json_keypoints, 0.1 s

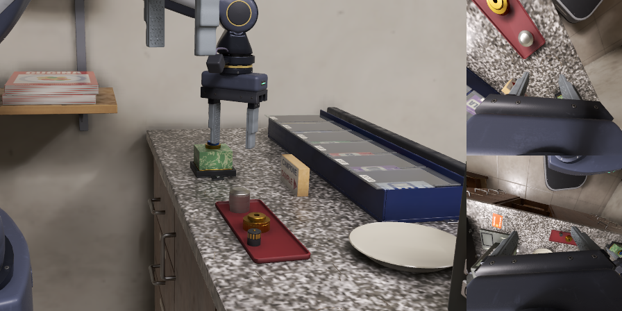R 306 -268 309, 0 0 -100, 0 100 0, 110. L 568 37 111, 0 1 -100, -52 85 1, 61. Camera 10 -859 348, 51 82 -25, 85 -52 3
{"right": {"points": [305.7, -267.7, 428.8, 305.3, -332.7, 308.8, 305.7, -202.7, 308.9]}, "left": {"points": [568.2, 36.5, 230.7, 546.9, 71.7, 110.9, 589.2, 2.9, 110.4]}}

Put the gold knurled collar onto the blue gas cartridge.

{"right": {"points": [305.4, -268.0, 428.8, 305.3, -332.9, 308.8, 305.6, -202.9, 308.9]}, "left": {"points": [551.7, -12.7, 225.9, 525.8, 18.1, 105.9, 578.3, -43.3, 106.0]}}
